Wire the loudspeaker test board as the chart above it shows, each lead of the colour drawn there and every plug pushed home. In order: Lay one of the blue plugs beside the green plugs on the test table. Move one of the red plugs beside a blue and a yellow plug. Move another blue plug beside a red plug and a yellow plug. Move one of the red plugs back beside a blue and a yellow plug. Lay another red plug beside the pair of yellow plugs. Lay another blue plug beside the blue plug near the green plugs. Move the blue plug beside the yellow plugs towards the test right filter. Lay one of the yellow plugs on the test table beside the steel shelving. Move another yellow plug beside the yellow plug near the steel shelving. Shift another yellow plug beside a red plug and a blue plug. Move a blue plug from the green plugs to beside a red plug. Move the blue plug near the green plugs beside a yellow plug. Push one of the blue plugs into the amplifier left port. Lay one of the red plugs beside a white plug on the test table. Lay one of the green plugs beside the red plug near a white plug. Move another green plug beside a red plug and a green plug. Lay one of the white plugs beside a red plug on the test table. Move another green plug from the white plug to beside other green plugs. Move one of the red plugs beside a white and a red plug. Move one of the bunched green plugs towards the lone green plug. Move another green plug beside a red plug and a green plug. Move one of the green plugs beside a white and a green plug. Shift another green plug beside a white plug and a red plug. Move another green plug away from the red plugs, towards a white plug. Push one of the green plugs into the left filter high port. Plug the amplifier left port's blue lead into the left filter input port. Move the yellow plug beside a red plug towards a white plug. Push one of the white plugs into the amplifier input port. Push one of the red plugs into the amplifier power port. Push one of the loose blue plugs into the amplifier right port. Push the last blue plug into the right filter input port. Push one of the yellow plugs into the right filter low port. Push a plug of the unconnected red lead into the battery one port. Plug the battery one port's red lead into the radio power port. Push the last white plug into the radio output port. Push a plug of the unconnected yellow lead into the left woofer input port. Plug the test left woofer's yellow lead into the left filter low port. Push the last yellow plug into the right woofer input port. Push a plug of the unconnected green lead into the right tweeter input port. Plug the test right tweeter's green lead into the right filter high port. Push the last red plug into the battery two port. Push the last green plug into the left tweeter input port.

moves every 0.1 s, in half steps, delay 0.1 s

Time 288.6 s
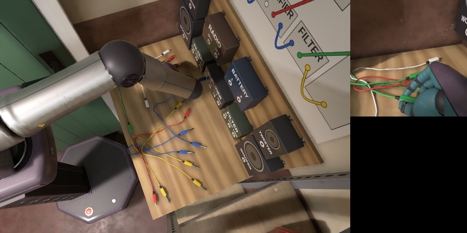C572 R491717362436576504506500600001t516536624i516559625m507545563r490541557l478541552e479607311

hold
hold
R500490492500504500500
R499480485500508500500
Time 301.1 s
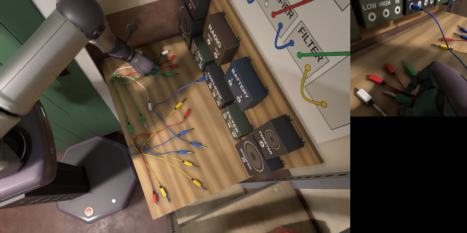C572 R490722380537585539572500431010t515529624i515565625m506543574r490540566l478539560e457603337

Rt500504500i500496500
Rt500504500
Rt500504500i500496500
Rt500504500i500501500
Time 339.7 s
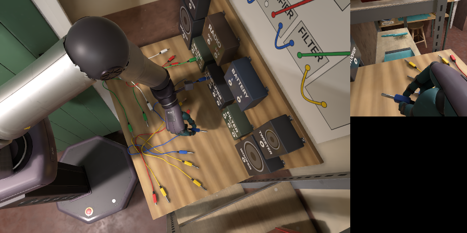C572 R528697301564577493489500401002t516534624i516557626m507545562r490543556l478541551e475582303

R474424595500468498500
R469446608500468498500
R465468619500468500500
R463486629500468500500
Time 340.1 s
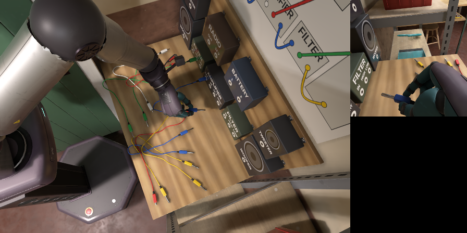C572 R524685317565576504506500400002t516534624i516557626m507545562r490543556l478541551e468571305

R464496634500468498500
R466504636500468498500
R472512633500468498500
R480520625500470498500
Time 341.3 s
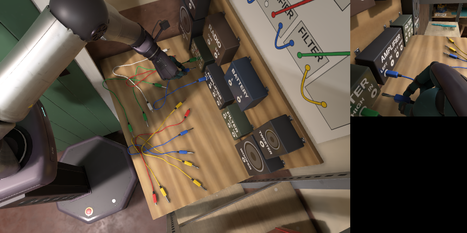C572 R520696359561576524536500407002t516534625i516557626m507545562r490543556l478541551e463586324

hold
hold
hold
R506498499500498500500
R512498502500496502500
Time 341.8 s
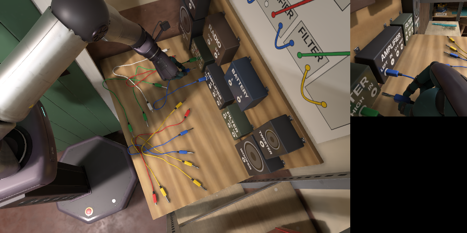C572 R520697359561576524537500407002t516533625i516557626m507545562r490543556l478541551e464587324

R520498504500494502500
R524496505500494502500
R524498505
R521498506
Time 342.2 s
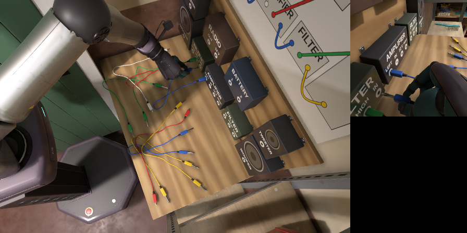C572 R523697360559576526539500408002t516533625i516557626m507545562r490543556l478541551e464587324

R517498506
R513496505
hold
R502498498500500500500
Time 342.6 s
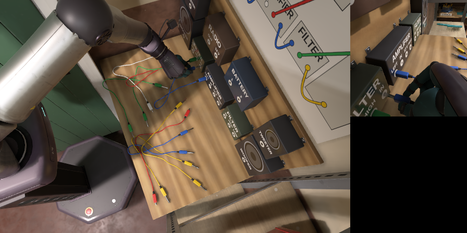C572 R526697361559576526540500408002t516533625i516557626m507545562r490543556l478541551e465588324

hold
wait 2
R504498499500496500500t501515495i502485495m500500501
R508498500500490500500t502518493i503482493
R514498503500488500500
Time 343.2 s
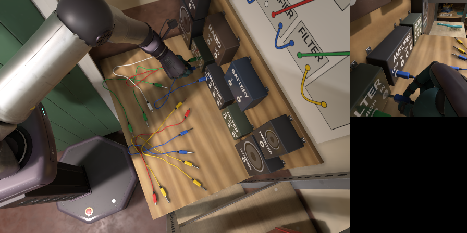C572 R526697361559577526540500408002t516534624i516557626m507545562r490543556l478541551e465588323

R515496507500488500500i504481493
R518496512t502521492i504477490
R519496516t502524490i504473487
R519496518t501528488i502469484
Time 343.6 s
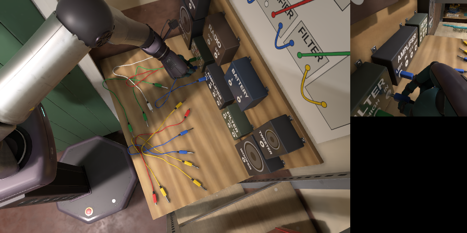C572 R528697362557577529545500411001t518535624i520557627m507545563r490543556l478541551e466588323

R521496519t503531486i505467482
R525496519502496498500t505534484i507464480
R529496520t505535483i508462478
R525498517t506534483
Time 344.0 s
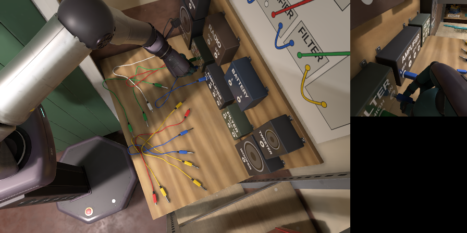C572 R530697363557577529545500411000t514536623i516558626m507545563r490543556l478541551e466590323

R517498516t505533483m500500499
hold
hold
Rt504529485
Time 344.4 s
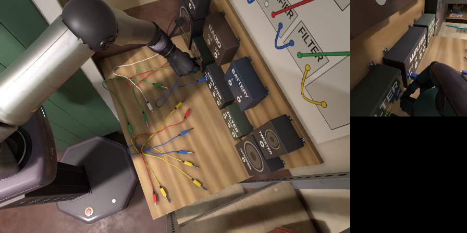C572 R533697365557577529546500411000t516540623i516558626m507545563r490543556l478541551e467591323

R502496509
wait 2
R504498509
R508498512
R510498512t503529485i509459476
R512496513
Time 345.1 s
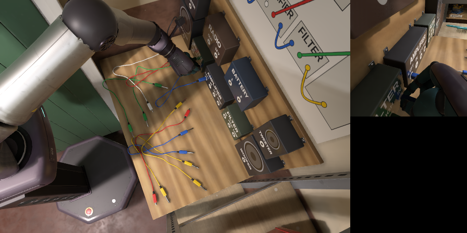C572 R533697365557577529546500411000t516539623i515560627m507545562r490543556l478541551e467591323

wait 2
Rt504531484i509459477
hold
R510498510502498498500
hold
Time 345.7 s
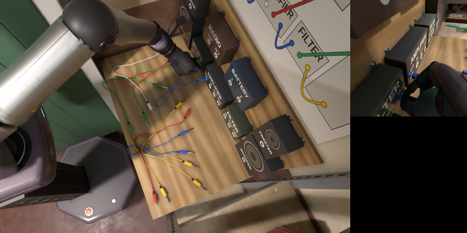C572 R533697365557577529545500411000t516539623i515560627m507545562r490543556l478541551e467592323

hold
R504498503
R500500500t503524489i507467485
R498500498t501508497i502488497
Rt500499500i500501500
Rt500497500i500503500
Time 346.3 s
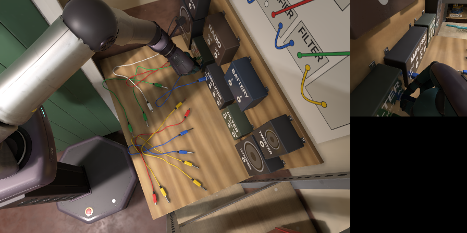C572 R533697365557577529546500411000t516539623i515561627m507545562r490543556l478541551e467591323

Rt500495500i500505499
Rt499491500i499506498m500499505r500500503l500499502
Rt500493501i500505498m500499504r500499504l501498505
Rt500496501i500503499m499499508r500498507l500499504
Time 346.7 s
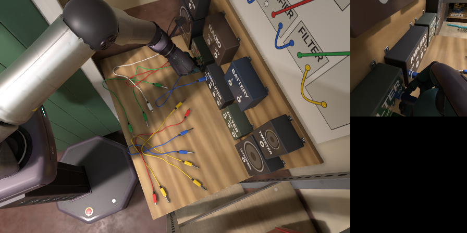C572 R533697365557577530546500411007t516533623i515565626m507545563r490543557l478541552e467591323

R499496496t500498501i500501499m499500505r500499504
R495492495i500499500r499501503l500500502
R489486492i500498500m500500502r500500502
R474474486i500497501m500500502r500500502
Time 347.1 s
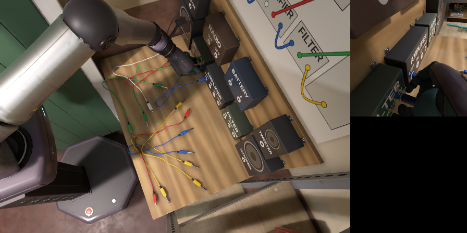C572 R533697365557576530546500411012t515529624i515568625m506544570r490541563l478540556e467591323

R457464479m500500502l500500502
R435454468m500500502r500499501
R417452456500498500500m500500502r500499501
R400456441500494500500i500499500m500500502r500499501l501500501
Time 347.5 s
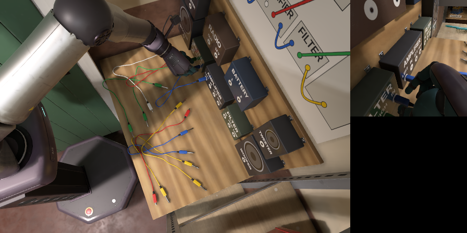C572 R528692363557576530547500411011t515529624i515566626m506543572r490541565l478540558e465584321

R393464423500492500500e461418480
R393476406500486500500r500500501
R396484393500482500500i500498500
R400492383500478502500t500505499i500494499m500500499r500500499
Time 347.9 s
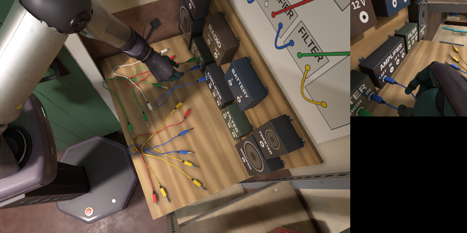C572 R513686353556576533550500413011t515529624i515565626m506543574r490540566l479540559e460572318

R403498378500478502500t500504500i501495500m500500501r499500500
R405508376500476502500t500504500m500500501r499500500
R409522379500476500500t500503500i501496500m500500501r500500501
R418544393500478500500t500503500i500496500
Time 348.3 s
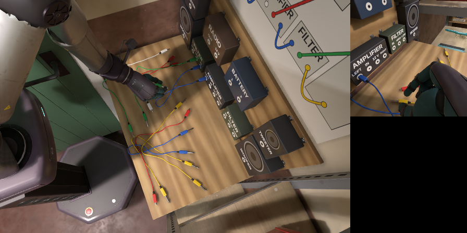C572 R497686335551576539560500420004t515532624i516560626m506543575r490540566l479540559e456564314

R433564411500480500500t500504500
R460578439t500502500i500499500
R491584465500490500500t500506499i501493498m500500499r500500499l500500499
R528574494t500501500i500499500r500500499l500499500
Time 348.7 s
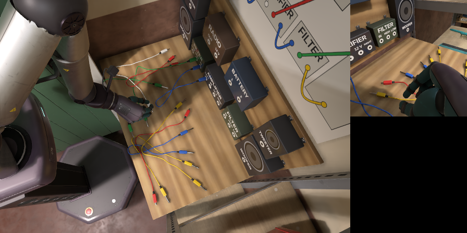C572 R486694320547577544569500427000t515536624i516557626m506543575r490540566l479540559e462572316

R559560512t500504499i500495499
R577540524t499499501i499503501r500500501l500500501
R580524529t500499501
R568512524
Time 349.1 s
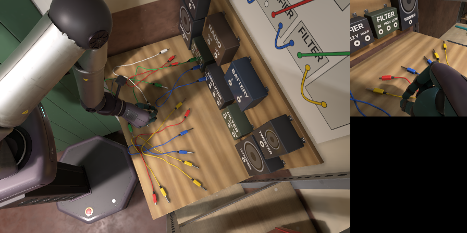C572 R493705321546576545570500429000t515539624i516553625m506543574r490540566l479539559e467582317

R551506519
hold
R514500503
hold
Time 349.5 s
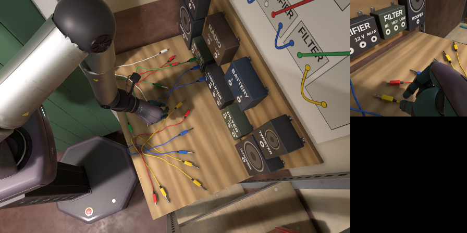C572 R502707325546577545570500429000t515538625i516556626m506543574r490540567l478539560e468583316

hold
R500498498
hold
Rt500497500i500503500
R504502501
R508508502t500495500i500505500
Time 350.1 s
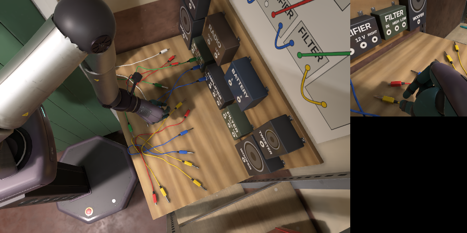C572 R503707325546577545570500429000t515537625i516556626m506543574r490540567l478539560e468583316

R517516506i499504500
R525522509t500496500i499505500
R532528513t500496500i499505500
R536530516t500496500
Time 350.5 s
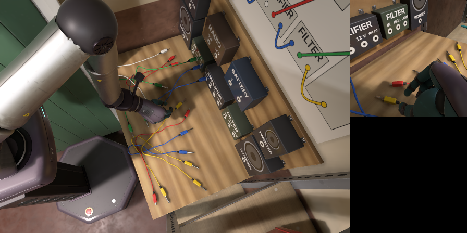C572 R505709326546577545570500429005t515532625i515561625m506543574r490540567l478539560e469585316

R536530516i500503500
R534532515
R529532516
R525532515
